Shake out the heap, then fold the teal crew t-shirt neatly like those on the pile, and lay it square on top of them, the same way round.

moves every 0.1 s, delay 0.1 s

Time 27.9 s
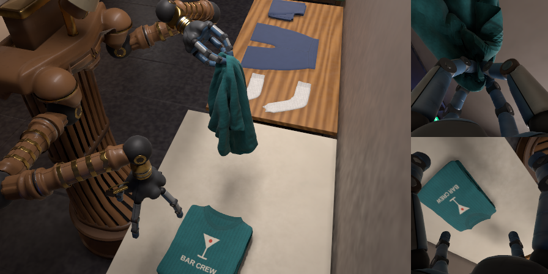C546 R453754413500600500529500596196t500390679i609500679m500609679r391500679e352702393 L519671508575534443546534582012t500511678i515498677m501480678r484499678e503691634

hold
hold
hold
R500499505501500498500
R501500509503500496500
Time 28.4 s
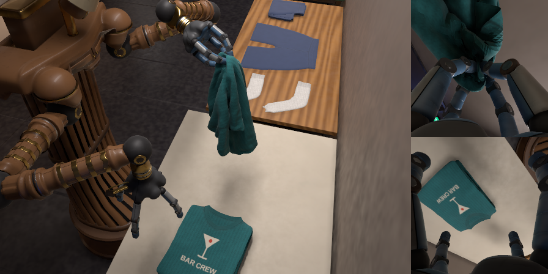C546 R453754413500600500529500596196t500390679i609500679m500609679r391500679e352702393 L519671508575534443546534582012t500511678i515498677m501479678r484499678e503691634

R502502514505500493500
R503504518507500491500e488520498
R504505521508500489500
R504506523509500488500
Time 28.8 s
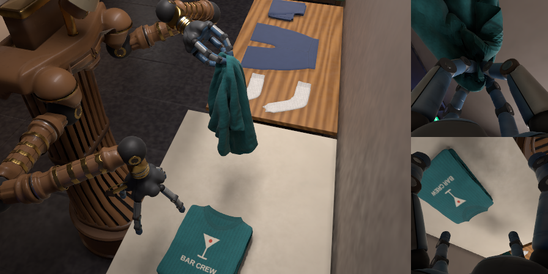C546 R454755418510599507529490595196t500390679i609500679m500609679r391500679e348708392 L519671508575534443546534582012t500511678i515498677m501480678r484499678e503691634

R505506523510500488500
R505505523510500488500e486535500
R505506523510500488500e486535503
R505506523510500488500
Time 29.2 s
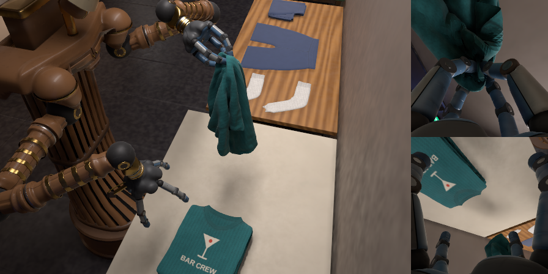C546 R458758429527594521525472593196t500390679i609500679m500609679r391500679e341722392 L519671508575534443546534582012t500511678i515498677m502480678r484499678e503691634

R504506523510500487500
R504506524510500487500
R505506523509500488500
R505506523509500488500e490541511
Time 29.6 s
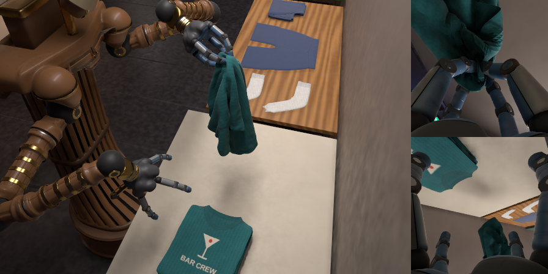C546 R461761439545583534518454587196t500390679i609500679m500609679r391500679e335741396 L519671508575534443546534582012t500511678i515498677m502480678r484499678e504691634

R505506522509500489500
R504505520508500490500
R503503515506500492500
R501502510504500495500
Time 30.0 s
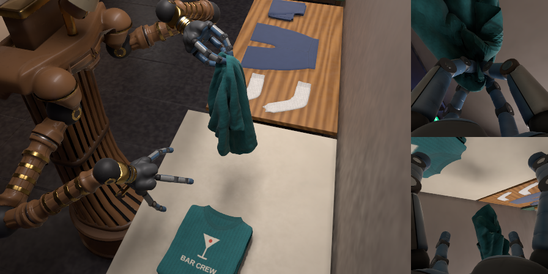C546 R464763449557569544510441580196t500390679i609500679m500609679r391500679e331759401 L519671508575534443546534582012t500511678i515498677m502480678r484499678e503691634

R500500506502500497500
R500499503
hold
hold
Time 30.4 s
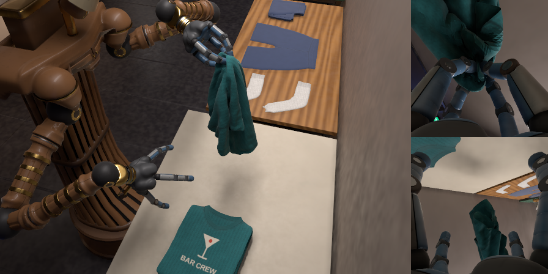C546 R465764451561564547506438578196t500390679i609500679m500609679r391500679e330765404 L519671508575534443546534582012t500511678i515498677m502480678r484499678e503691634

hold
Ri502500499r498500499
Ri512500495r488500495
Ri521500490r479500490
Ri529500483r471500483
Ri521500487r479500487
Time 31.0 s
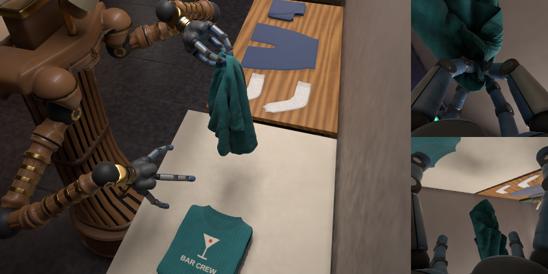C546 R465763451561564547506438578196t500390679i624500673m500609679r376500673e330765404 L519671508575534443546534582012t500511678i515498677m502479678r484499678e503691633

Ri514500490r486500490
Ri508500494r492500494
Ri506500495r494500495
hold
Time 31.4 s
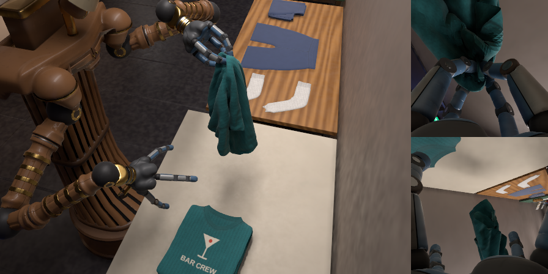C546 R465764451561564547506438578196t500390679i643500660m500609679r357500660e330765404 L519671508575534443546534582012t500511678i515498677m502479678r484499678e503691633

R500498502t500505500m500495500 L500499502
R503497505498500498500t500511500m500489500 L502499501
R507494508496501495500t500512500m500489500 L506499500
R510490512495501493500t500510500m500489500 L509499499
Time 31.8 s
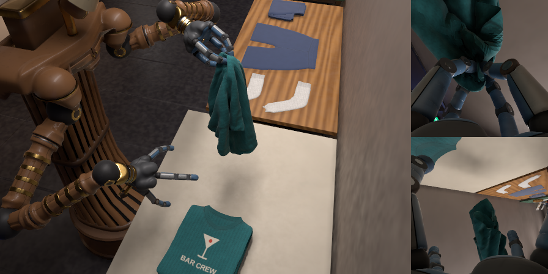C546 R466763452562564545505439579184t500398679i646500658m500602679r355500658e330765403 L520671507575534443546534582012t500511678i515498677m502479678r484499678e503692634

R513488514493502492500t500506500m500489500e510495495 L511499498
R515488516492502491500t500505500m500489500 L512499498
R516487516492502490500t500505500m500489500 L513499498
R516487516492502490500t500506500m500489500 L514499498
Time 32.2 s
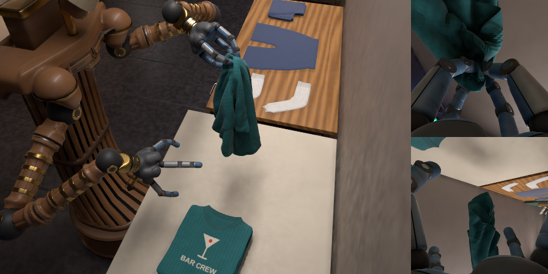C546 R473758458571560537500448585162t500407679i646500658m500589679r354500658e335763401 L525671506575535443546534582012t500511678i515498677m502479678r484499678e504693633

R516487516492502490500t500507500m500489500 L513499497
R516487517493502489500t500508500m500489500 L513498497
R516487516493502489500t500508500m500489500 L512498498
R512489512494502492500t500508500m500489500e517500497 L512499498e501501499
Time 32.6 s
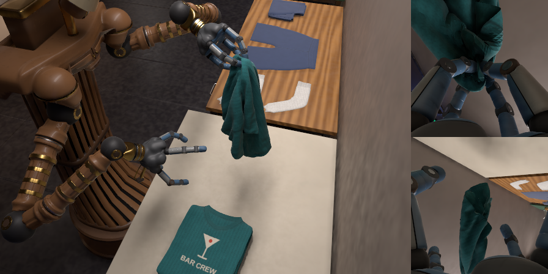C546 R481752464581552528495459591140t500416679i646500658m500576679r354500658e343763400 L532671503575535443546534582012t500511678i515498677m502479678r484499678e505695632

R505494507t500508500m500488500 L509499499
R500498502t500508500m500488500 L504498501
Rt500508500m500488500
Rt500509500m500495500
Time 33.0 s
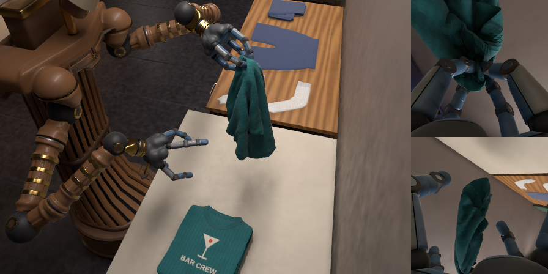C546 R484750466583549525495462593117t500426679i646500658m500562679r354500658e347763399 L536671502575534443546534582012t500511678i515498677m502479678r484499678e505695632

Rt500511500m500494500
Rt500512500 L499499502
Rt500512500
Rt500505499i499500501m500491498r501500501
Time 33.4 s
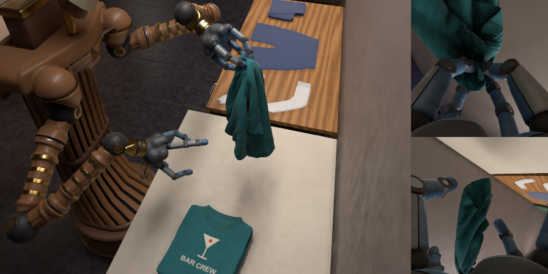C546 R484750466584549525495462592097t500439679i646500658m500556679r354500658e347763399 L536671502575534443546534582012t500511678i515498677m502479678r484499678e505695632

Ri501500500m500500499r499500500
Rt500502500m500501500
hold
hold
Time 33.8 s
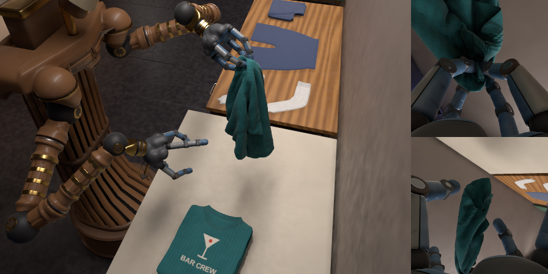C546 R484750466584549525495462592091t500444679i646500657m500554679r354500657e347763399 L535671502575534443546534582012t500511678i515498677m502479678r484499678e505695632

hold
hold
hold
hold
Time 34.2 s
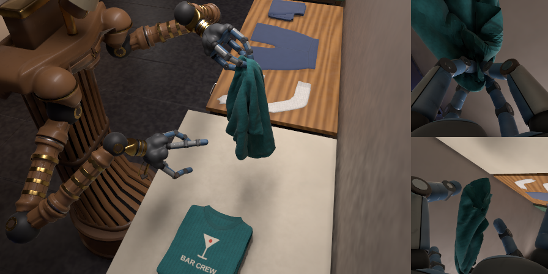C546 R484750466584549525495462592090t500445679i646500657m500554679r354500657e347763399 L535671502575534443546534582012t500511678i515498677m502479678r484499678e505695632

hold
hold
hold
hold
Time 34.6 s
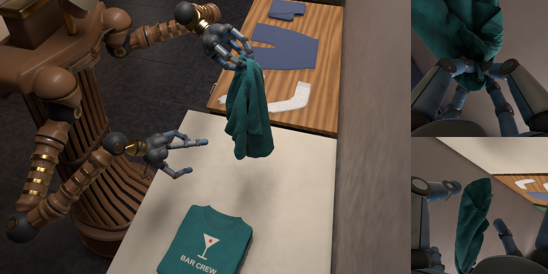C546 R484750466584549525495462592090t500445679i646500657m500554679r354500657e347763399 L535671502575534443546534582012t500511678i515498677m502479678r484499678e505695632

hold
hold
hold
hold
R503498501t500503500m500498500 L501499501
